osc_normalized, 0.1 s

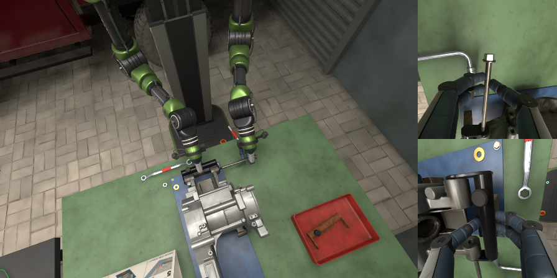R 490 -115 865, 27 1 -96, -96 1 -27, 21, tips 0 -19 144, 12 19 146, -12 19 146. L 526 87 873, 27 -2 -96, 96 -2 27, 3, tips 0 10 143, 12 -11 145, -12 -10 145. Base. Camera 769 -126 1682, -43 10 -90, 33 94 -5

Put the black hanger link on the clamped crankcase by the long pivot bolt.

[0.000, 0.000, 0.000, 0.000, 0.000, 0.000, 0.90, 0.000, 0.000, 0.000, 0.000, 0.000, 0.000, 0.000, 0.000, 0.000, 0.007, -0.009, 0.002, 0.004, 0.070, -0.001, 1.00, 0.000, 0.000, 0.000, 0.000, 0.000, 0.000, 0.000, 0.000, 0.000, 0.000, 0.000, 0.000]
